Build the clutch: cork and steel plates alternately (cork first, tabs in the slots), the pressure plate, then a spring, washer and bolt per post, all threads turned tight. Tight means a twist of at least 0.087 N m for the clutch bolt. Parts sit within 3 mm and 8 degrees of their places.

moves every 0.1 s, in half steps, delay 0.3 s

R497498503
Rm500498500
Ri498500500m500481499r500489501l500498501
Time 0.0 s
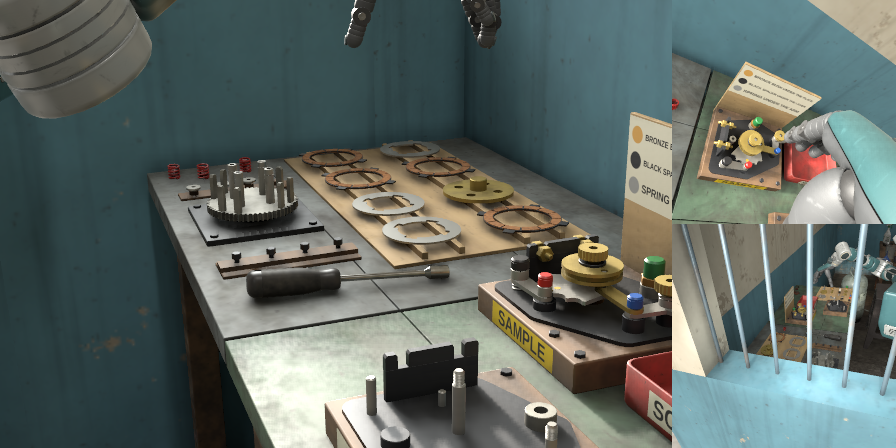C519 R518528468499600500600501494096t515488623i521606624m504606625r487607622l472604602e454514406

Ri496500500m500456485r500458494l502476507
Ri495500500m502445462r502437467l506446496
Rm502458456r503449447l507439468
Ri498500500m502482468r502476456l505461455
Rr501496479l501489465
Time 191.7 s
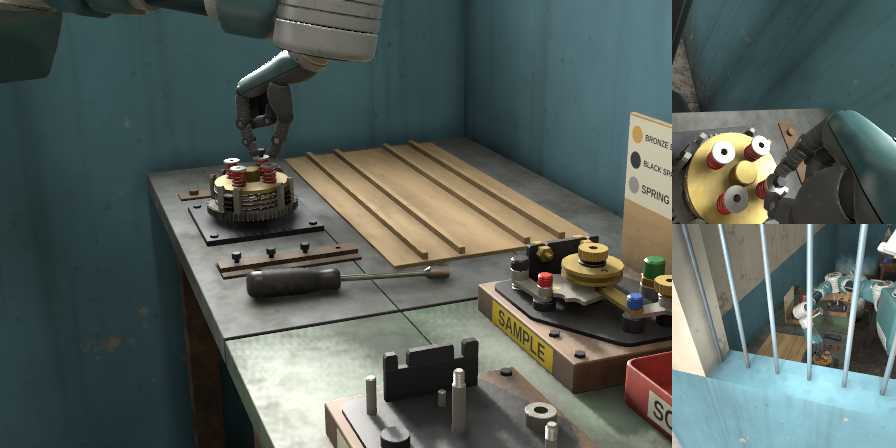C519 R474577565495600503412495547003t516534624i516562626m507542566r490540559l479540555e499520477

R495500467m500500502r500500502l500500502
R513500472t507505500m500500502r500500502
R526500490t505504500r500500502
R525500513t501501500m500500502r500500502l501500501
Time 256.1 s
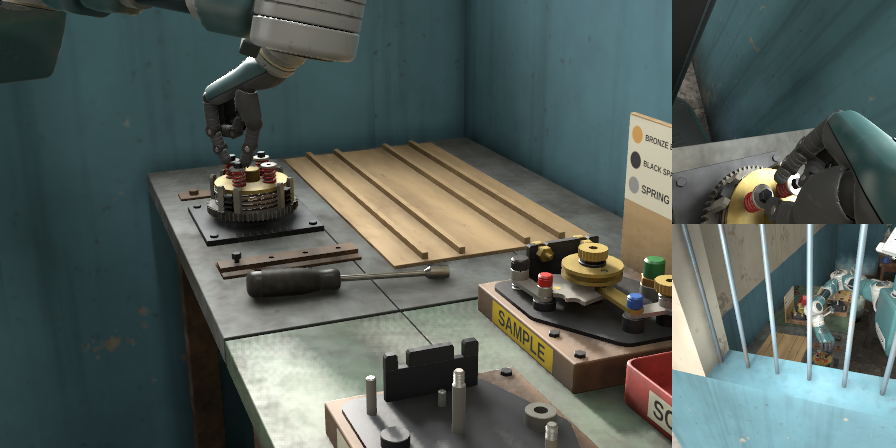C519 R463577552496600503412495547006t509530625i515560626m507543574r490540566l479539560e491518462

R522500521e512498516
R508500533t499499500i500499499e518498526
R494500532i500496499
R475500520
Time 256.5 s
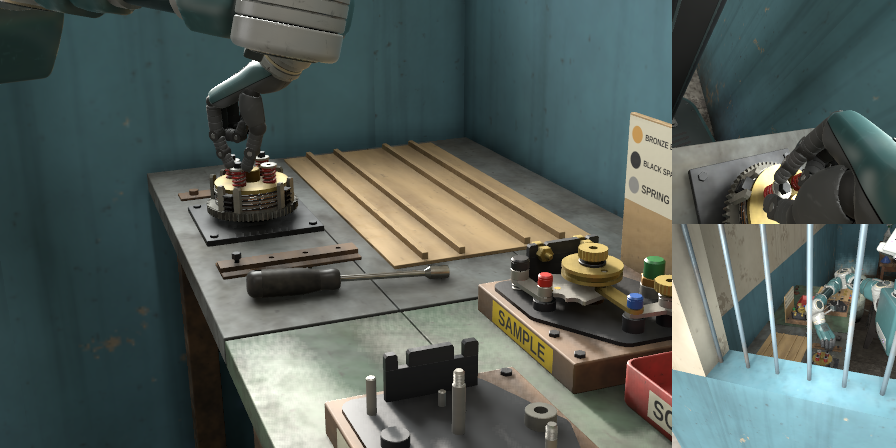C519 R467577548495600502412494547004t516534625i515563626m507543574r490540566l479539560e491518461

R468498497
R473498479
R492500470
R509502471t506505499i500501500
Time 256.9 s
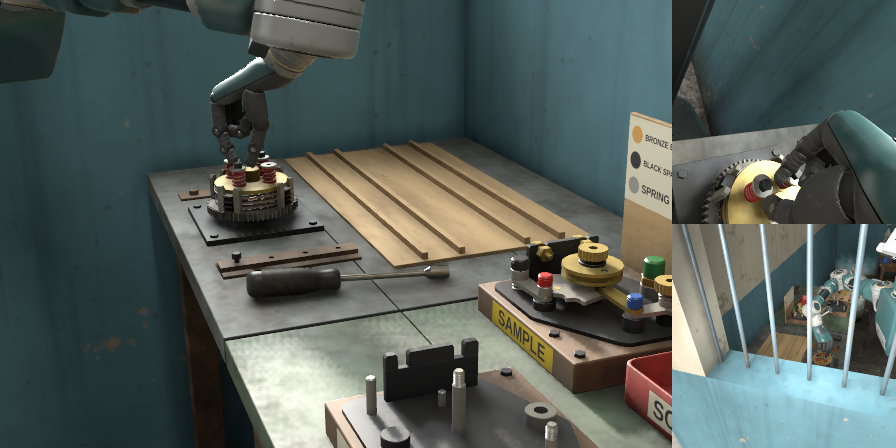C519 R465577554495600502412495547004t515532625i516560626m507543574r490540566l479539560e493518464

R523502487t505505499
R528500507t501502500
R509500522
R494500527t500499500i500497499
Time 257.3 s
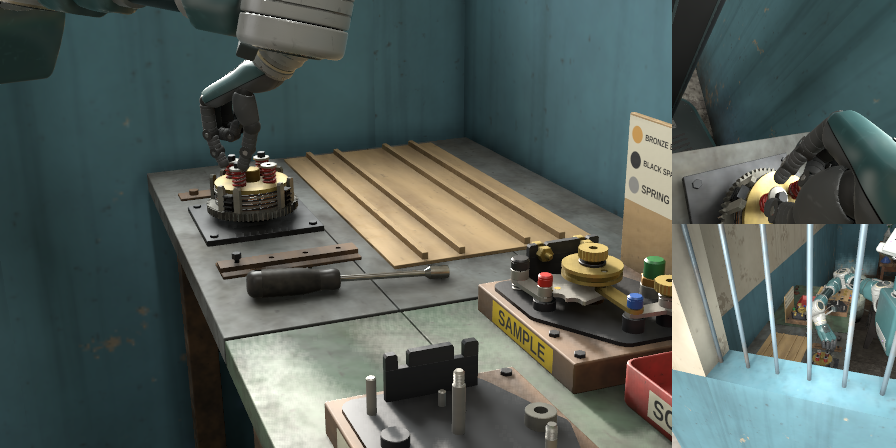C519 R465577548495600503412495547004t515533624i516560626m507543574r490540566l479539560e490517459

R492500521t500499500
Ri500497499
Ri500499500
hold
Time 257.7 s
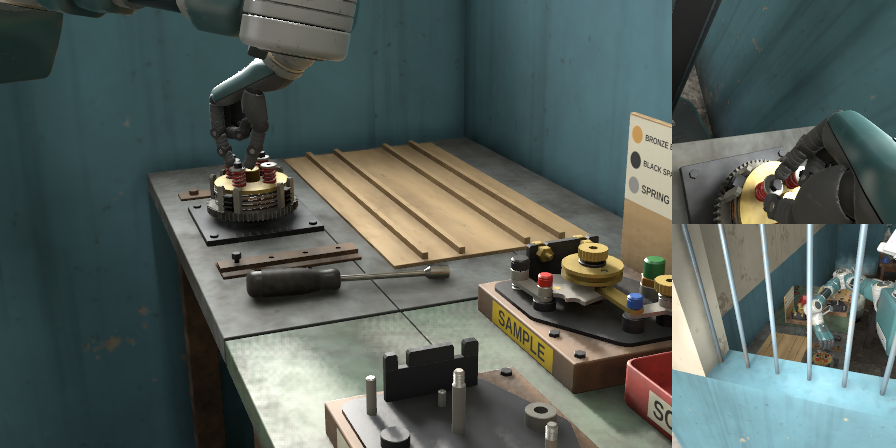C519 R466577552495600502412495547004t515534624i516561626m507543574r490540566l479539560e492518463

Ri500501500
hold
R499490499t500496500i499504500
R496474493i499504500
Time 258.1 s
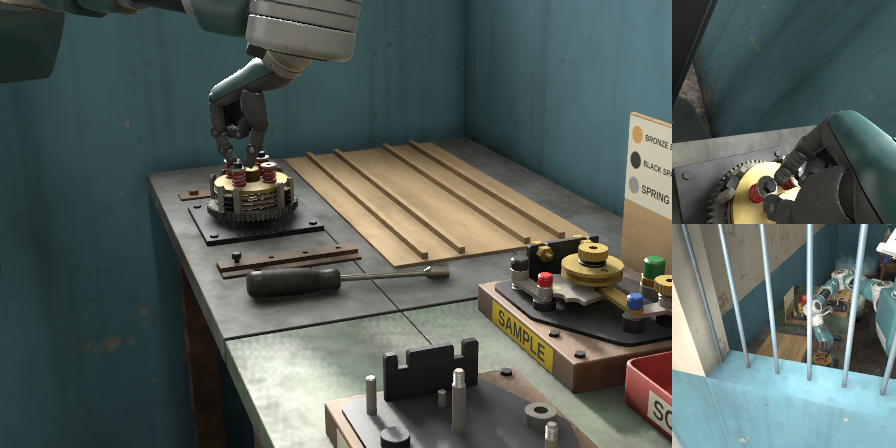C519 R466577552495600503412495547004t515533624i516560625m507543574r490540566l479539560e492518463

R499472472500496500500
R499488439500490500500
R502504415500486500500
R501514405500480500500
